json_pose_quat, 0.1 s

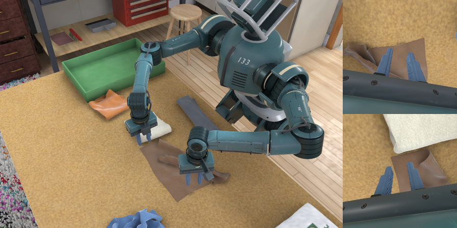R 528 8 56, -6 0 -100, -100 0 6, 30. L 473 277 77, 2 1 -100, 92 -38 2, 30. Base. Camera 871 787 999, -37 -62 -69, -86 51 1
{"right": {"position": [0.528, 0.008, 0.056], "rotation": [0.020, 0.706, -0.708, -0.019], "gripper": 0.030}, "left": {"position": [0.473, 0.277, 0.077], "rotation": [0.003, 0.832, 0.555, 0.011], "gripper": 0.030}, "base": [0.000, 0.000, 0.000]}

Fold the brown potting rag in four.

{"left": {"position": [0.495, 0.274, 0.070], "rotation": [-0.005, 0.791, 0.611, 0.001]}}
